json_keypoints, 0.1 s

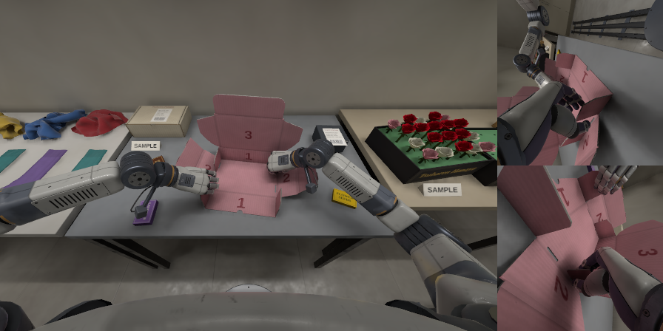R 557 -109 21, 46 -4 -89, 5 100 -2, 0, tips 17 38 125, 22 51 126, 5 49 124, -12 47 121, -28 49 109. L 449 153 68, 54 -8 -84, 23 97 6, 31, tips 15 -23 125, 21 -70 126, 4 -70 126, -13 -71 121, -28 -73 109. Base. Head 0 50. Camera 124 1 562, 65 0 -76, 0 -100 0
{"right": {"points": [501.5, -104.2, 127.7, 556.2, -119.3, 21.5, 557.1, -99.3, 21.0], "thumb": [16.7, 38.0, 124.7], "index": [22.5, 51.0, 125.7], "middle": [4.9, 49.3, 124.0], "ring": [-12.2, 46.7, 121.4], "little": [-28.0, 49.3, 109.3]}, "left": {"points": [383.9, 161.7, 168.8, 454.6, 177.6, 69.8, 443.1, 127.6, 66.9], "thumb": [14.8, -23.3, 124.6], "index": [21.0, -69.6, 125.6], "middle": [4.0, -69.6, 125.5], "ring": [-12.7, -70.7, 121.1], "little": [-28.0, -72.6, 109.0]}, "base": [0.0, 0.0, 0.000], "head": [0.001, 0.869]}

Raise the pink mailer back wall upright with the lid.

{"right": {"points": [501.2, -106.4, 107.5, 552.7, -124.0, 0.1, 553.6, -103.8, -0.9], "thumb": [18.3, 63.6, 113.8], "index": [20.1, 37.3, 120.1], "middle": [5.0, 44.4, 121.1], "ring": [-12.0, 44.0, 119.6]}, "left": {"points": [386.3, 160.6, 159.1, 456.6, 176.7, 59.8, 445.0, 126.6, 56.8], "thumb": [14.2, -22.9, 124.3], "index": [20.9, -69.6, 125.6], "middle": [3.5, -70.5, 126.0], "little": [-27.9, -72.7, 109.0]}, "base": [0.0, 0.1, 0.000], "head": [-0.002, 0.869]}
